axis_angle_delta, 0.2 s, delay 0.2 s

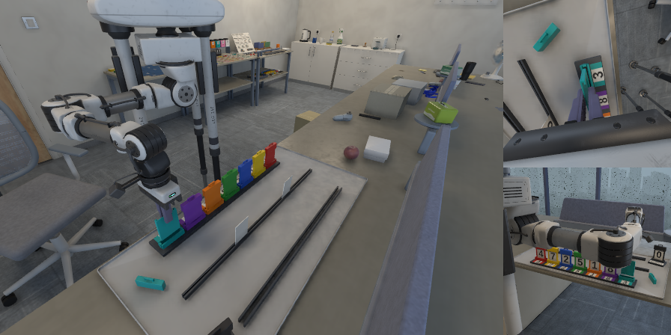R 664 -164 111, 0 0 -100, -91 -42 0, 7. Base. Camera 1147 -172 567, -73 39 -56, 46 89 2

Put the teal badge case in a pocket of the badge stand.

position: -0.1 0.0 -0.6; gripper: 0.4
base: 0.0 0.0 0.0
